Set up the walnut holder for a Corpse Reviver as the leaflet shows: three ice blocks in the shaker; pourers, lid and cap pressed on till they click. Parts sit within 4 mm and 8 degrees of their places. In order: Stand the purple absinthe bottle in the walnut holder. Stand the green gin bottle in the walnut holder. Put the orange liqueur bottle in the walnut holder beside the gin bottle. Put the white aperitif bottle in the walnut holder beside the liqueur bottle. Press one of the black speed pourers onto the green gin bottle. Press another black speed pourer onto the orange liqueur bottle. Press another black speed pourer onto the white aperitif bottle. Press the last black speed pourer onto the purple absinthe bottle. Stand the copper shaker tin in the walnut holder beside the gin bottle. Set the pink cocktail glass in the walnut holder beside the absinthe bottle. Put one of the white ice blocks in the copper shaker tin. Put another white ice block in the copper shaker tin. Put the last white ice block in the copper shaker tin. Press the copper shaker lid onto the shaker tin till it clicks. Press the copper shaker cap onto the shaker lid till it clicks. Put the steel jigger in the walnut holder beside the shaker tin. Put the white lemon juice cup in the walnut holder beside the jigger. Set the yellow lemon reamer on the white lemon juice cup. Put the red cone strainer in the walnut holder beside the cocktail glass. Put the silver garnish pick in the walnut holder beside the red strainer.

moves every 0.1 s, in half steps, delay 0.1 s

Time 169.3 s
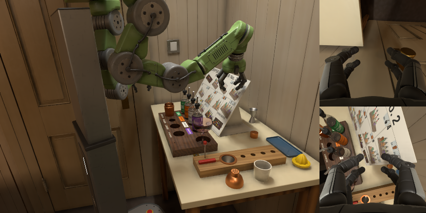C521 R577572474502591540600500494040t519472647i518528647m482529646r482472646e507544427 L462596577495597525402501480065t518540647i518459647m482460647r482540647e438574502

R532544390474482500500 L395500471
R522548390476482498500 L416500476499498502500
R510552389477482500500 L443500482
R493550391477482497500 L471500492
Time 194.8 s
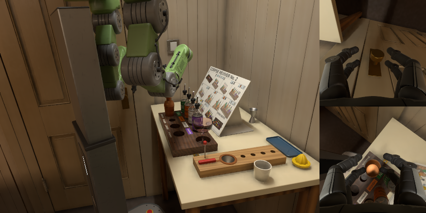C521 R504590530463587533567500574045t519470647i518531647m482526645r482474645e498554440 L440596572492597525405500470065t518540647i518459647m482460647r482540647e439570488

R493494502481500479500t500513500i500488500m500503501r500497501
R491502505471500469500t500506499i500494499
R491504505469500465500t500505500i500494500
R492506504469500465500t500504499i500496499m500495499r500505499
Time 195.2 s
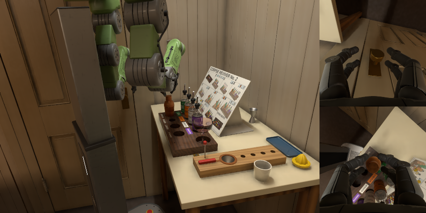C521 R503589530481597516567500574018t519484647i518518646m482529647r482471647e497549447 L440596572492597525405500470065t518540647i518459647m482460647r482540647e439570488

R493506502469500465500t500513495i500482493m500480494r500521494
R496504502476500473500t500504500i500497500m500496500r500504500
Rt500502501i500498501m500497501r500503501
Ri500502504m500501503r500499503
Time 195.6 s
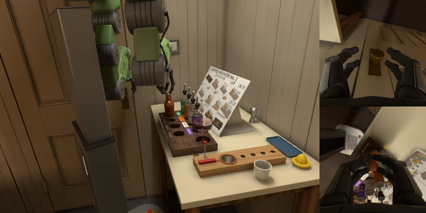C521 R502591530500600500567500574001t519492645i518509644m482518644r482482644e494544455 L440596572492597525405500470065t518540647i518459647m482460647r482540647e439570488

R499498494
R498498496500500500500m500496500r500504500
Ri500499500m500495500r500505500
Rm500495500r500505500
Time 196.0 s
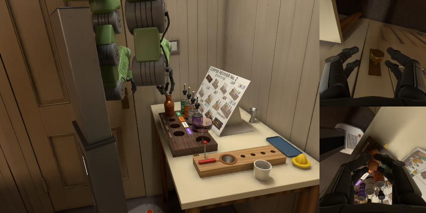C521 R502591530500600500567500574004t519490647i518510647m482517646r482483646e494544456 L440596572492597525405500470065t518540647i518459647m482460647r482540647e439570488

Rm500495500r500505500
Rm500495500r500505500
Rm500495500r500505500
R501502496t500507497i500490495m500491496r500509496
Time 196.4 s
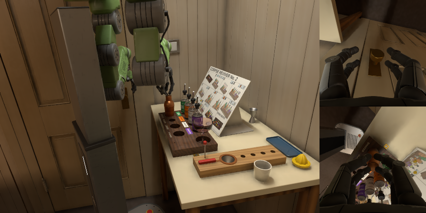C521 R502591530500600499567500574004t519490647i518510647m482512647r482488647e494544456 L440596572492597524405500470065t518540647i518459647m482460647r482540647e439570488

R501510496t499500500i500499500m500498500r500502500
R500518497t500499500i500501500e500518500 Le500498500
R500518497
R500526497
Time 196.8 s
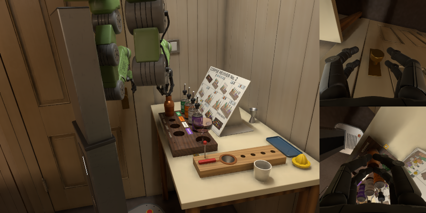C521 R503592530500600500567500574002t519491646i518509646m482507645r482492645e494546456 L439596572492597525405500470065t518540647i518459647m482460647r482540647e439570488

R500534497m500503502r500497502
R498534496m500504503r500497503
R499534494
Rm500505504r500496504
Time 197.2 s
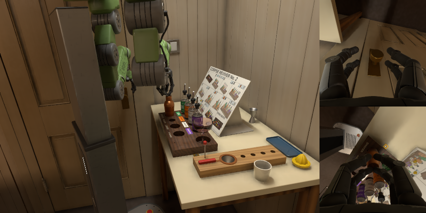C521 R503592530502600500567499574003t519491646i518509646m482507644r482492644e494546456 L439596571492597525405500470065t518540647i518459647m482460647r482540647e439570488

Rr500496504
Rm500506505r500495505
hold
R499530494m500507505r500494505
R499520494m500507505r500494505
R500512497m500508505r500493505
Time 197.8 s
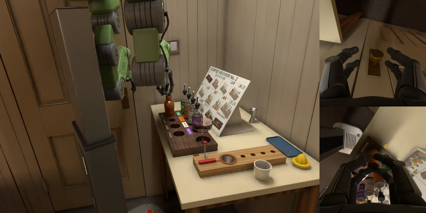C521 R503592530502600500567499574003t519491646i518509646m482507646r482493646e494546456 L439596571492597525405500470065t518540647i518459647m482460647r482540647e439570488

R500506497r500492505
R500496497502500501500m500509504
R500478497501500498500m500509504r500492504
R511454496t500495500i500505500m500513502r500488502
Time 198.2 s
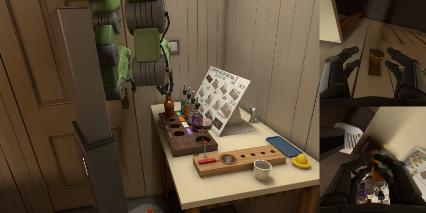C521 R503591530501600500567499574003t519491646i518509646m482512649r482488649e494545456 L440596572492597525405500470065t518540647i518459647m482460647r482540647e439570488

R530430491t500489500i500511500m500509498r500490498
R555424486500502500500t500484500i500516500m500510496r500489496
R578430480500506500500t500482501i500518501m500512497r500487497
R593440477500510500500t500485500i500516500m500513498r500487498
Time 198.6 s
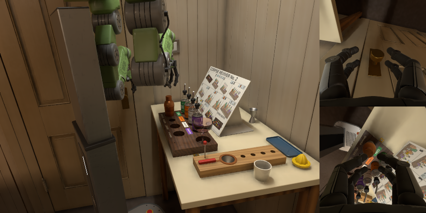C521 R511577529502600500568499573027t519478646i518521646m482523648r482478648e496538456 L439596572492597525405500470065t518540647i518459647m482460647r482540647e439570488

R599450472500512500500
R607460466500514500500
R614464458500518500500m500502500
R613472450500520500500
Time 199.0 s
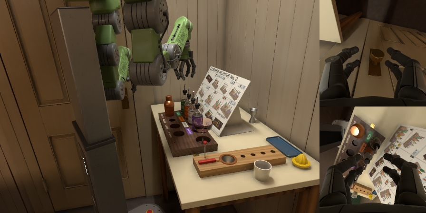C521 R537566522501600500576499565052t519466646i518533646m482534646r482466646e506528455 L440596572492597525405500470065t518540647i518459647m482460647r482540647e439570488

R612478441500518500500e543492488 Le500498500
R608484433501518498500
R606486426501518498500
R601484420498518499500
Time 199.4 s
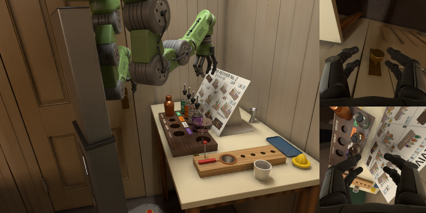C521 R561562508500600501584499554052t519466646i518534646m482534647r482466646e515526452 L440596572492597525405500470065t518540647i518459647m482460647r482540647e439570488

R598480417498518499500
R593476416498520499500
R590476414498520499500
R585484407500518497500
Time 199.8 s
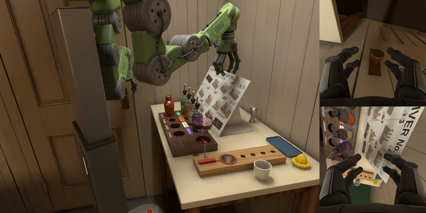C521 R582558491500600500591500541052t519466646i518534646m482534647r482466646e524521447 L440596572492597525405500470065t518540647i518459647m482460647r482540647e439570488

R579500402501518498500e539508470 Le500498500
R569516399500518500500e536522468 Le500496500
R558532403498516499500e526524467 Le500496500
R550548407498516499500
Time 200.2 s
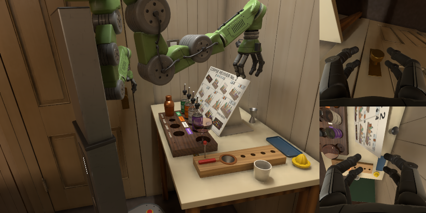C521 R597561470499600501596500529052t519466646i518534646m482534647r482466646e531524439 L440596572492597524405500470065t518540647i518459647m482460647r482540647e439569487

R546562408498514499500e515530466
R543572421498510499500
R539582442
R532584477501504498500
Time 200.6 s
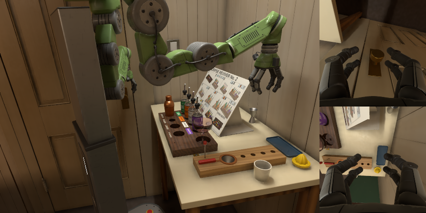C521 R607576453499600500598501522052t519466646i518534646m482534647r482466646e536532433 L440596571492597525405500470065t518540647i518459647m482460647r482540647e439569487

R523582519504506498500
R518578551507510498500
R513576567513516500500
R507570570514514499500
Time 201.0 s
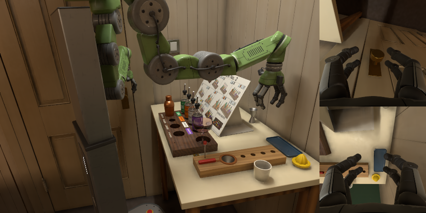C521 R612591459498600504599501516052t519466646i518534646m482534647r482466646e539538434 L440596571492597525405500470065t518540647i518459647m482460647r482540647e439569487

R503564572511502499500
R498554576504486498500
R493540579497470497500
R490526579491460495500
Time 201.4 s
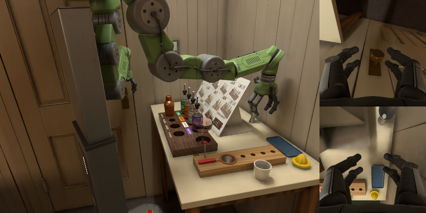C521 R613605476498600508598501522052t519466646i518534646m482534647r482466646e542541442 L440596571492597525405500470065t518540647i518459647m482460647r482540647e439569487

R492514573489456494500
R494504565488456493500
R495502557488456493500
R496502553488458493500
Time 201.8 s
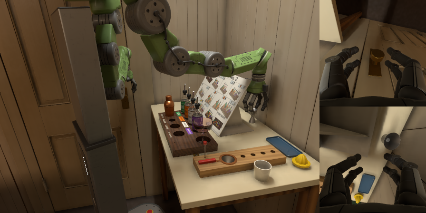C521 R612607488500600500587500549052t519466646i518534646m482534647r482466646e544539450 L440596572492597525405500470065t518540647i518459647m482460647r482540647e439569487

R497502552488460490500
R498504550490460490500
R501506547492462491500
R504506539493464492500
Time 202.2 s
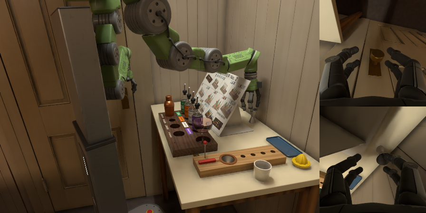C521 R612609499507599492569501573052t519466646i518534646m482534647r482466646e545537459 L440596572492597525405500470065t518540647i518459647m482460647r482540647e439569487

R509506530496468492500
R509504518499478494500
R503500505500490497500
hold
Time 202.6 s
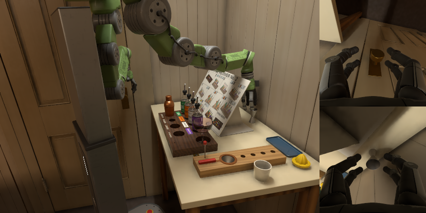C521 R614610505513599491553500585052t519466646i518534646m482534647r482466646e545535464 L440596572492597525405500470065t518540647i518459647m482460647r482540647e439569487

hold
hold
hold
R498506499
R497516500502500501500
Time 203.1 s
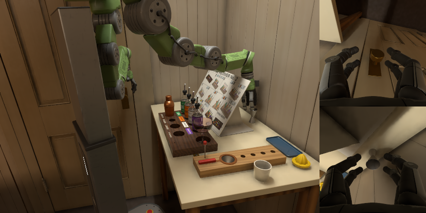C521 R614610505514599491553500585052t519466646i518534646m482534647r482466646e545536464 L440596572492597525405500470065t518540647i518459647m482460647r482540647e439569487

R497522500
R497524497t500502500i500497500m500497500r500503500
R497518497t500505500i500495500m500495500r500505500
R498512499
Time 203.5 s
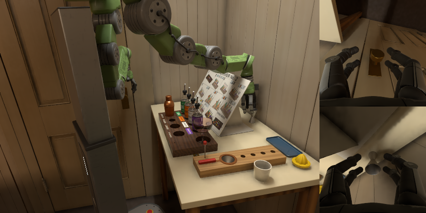C521 R614615506513599492553500585048t519468646i518532646m482532647r482468646e546536464 L440596572492597525405500470065t518540647i518459647m482460647r482540647e439569487

Rt500505500i500495500m500495500r500505500
Rt500505500i500495500m500495500r500505500
Rt500501500i500498500m500498500r500502500
Rt500505499i500493498m500492498r500507498
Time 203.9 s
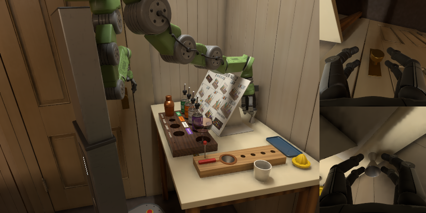C521 R614616506513599492553500585037t519473646i518526646m482526646r482474646e546536465 L440596572492597525405500470065t518540647i518459647m482460647r482540647e439569487

Rt500501500i500499500m500498500r500501500
Rt500504499i500494499m500494499r500506499
Rt500504499i500495499m500494499r500507499
Ri500494499m500493498
Rt500504499i500495499m500492498r500508498
Rt500502500
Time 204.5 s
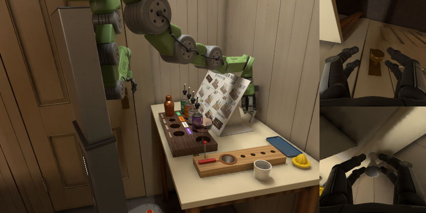C521 R614616506513599492553500585025t519479645i518519645m482525646r482475646e546536464 L440596572492597525405500470065t518540647i518459647m482460647r482540647e439569487

hold
hold
R495490491500502503500e502496501 Le501508506
R492478481505502507500e498504483
R489474466508512512500e497514469
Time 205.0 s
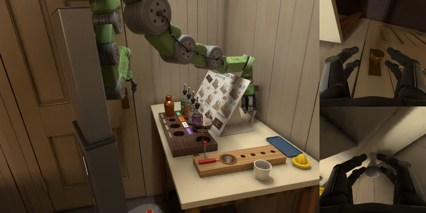C521 R613616505512599492553500585021t519480645i518517645m482524646r482476646e546535464 L440596572492597525405500470065t518540647i518459647m482460647r482540647e439570487

R490478448510528513500e500516462
R493486435510540513500e501512457 Le499506504
R497490431510546510500
R499492425508548509500
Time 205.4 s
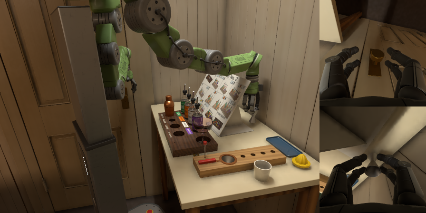C521 R612611496503600498567500574021t519480645i518517645m482524646r482476646e545539456 L440596572492597525405500470065t518540647i518459647m482460647r482540647e439570487

R503490420509550508500
R504488413506546505500
R506488407503540503500
R505486404497530500500
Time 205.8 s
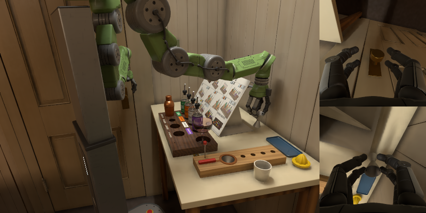C521 R612610479498600504589500545021t519480645i518517645m482524646r482476646e543542445 L440596572492597525405500470065t518540647i518459647m482460647r482540647e439570488

R504486403493522499500
R499484406491512498500
R492480408
R473474422496490499500
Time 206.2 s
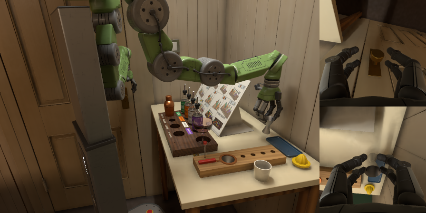C521 R614607458499600502596500529021t519480645i518517645m482524646r482476646e540544436 L440596571492597525405500470065t518540647i518459647m482460647r482540647e439570488

R448468443493474499500
R423462474488458498500
R404454507486444499500e420520500
R397452535484434497500
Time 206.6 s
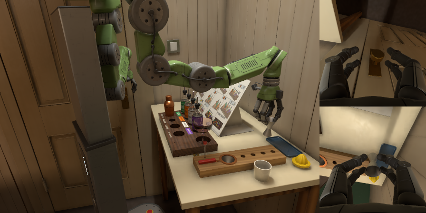C521 R602599446502600496587500549021t519480645i518517645m482524646r482475646e524548430 L440596571492597525405500470065t518540647i518459647m482460647r482540647e439570488

R401452549484428495500
R405450557485426493500
R407446564486424492500
R412444568488424490500
